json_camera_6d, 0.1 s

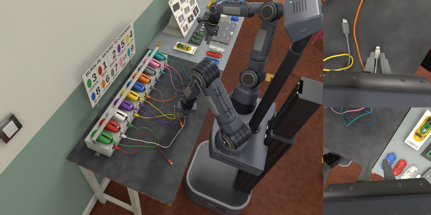R 289 -424 1538, -10 63 77, -21 -77 60, 26. L 142 45 1452, 1 46 89, 99 10 -6, 11. Base. Camera 1187, 2 -61 -79
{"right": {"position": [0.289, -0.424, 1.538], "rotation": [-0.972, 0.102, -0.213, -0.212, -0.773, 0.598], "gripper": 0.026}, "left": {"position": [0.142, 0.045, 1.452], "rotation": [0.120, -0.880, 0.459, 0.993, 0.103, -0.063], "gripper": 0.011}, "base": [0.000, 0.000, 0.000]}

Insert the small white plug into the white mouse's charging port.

{"right": {"position": [0.289, -0.424, 1.538], "rotation": [-0.972, 0.102, -0.212, -0.212, -0.773, 0.598], "gripper": 0.026}, "left": {"position": [0.142, 0.036, 1.436], "rotation": [0.120, -0.881, 0.458, 0.993, 0.103, -0.062], "gripper": 0.000}, "base": [0.000, 0.000, 0.000]}
